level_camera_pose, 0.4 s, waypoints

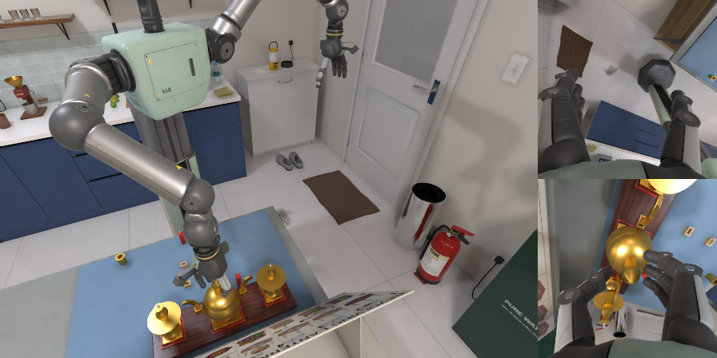R -166 700 411, 0 100 0, -74 0 67, 46, tips 0 -32 145, 23 31 146, 0 32 147, -23 31 147. L 228 388 1106, 0 100 0, -68 0 -74, 126, tips 0 76 145, 23 -74 147, 0 -74 147, -23 -74 147. Base. Camera 906, -2 63 78, 100 3 0
R458675353500600500426500567046t500500500i500500500m500500500r500500500 L557597527500600500432500426126t500500500i500500500m500500500r500500500 B500500500

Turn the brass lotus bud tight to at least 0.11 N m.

R459675354501600500410501544039t500504500i500496500m500495500r500495500
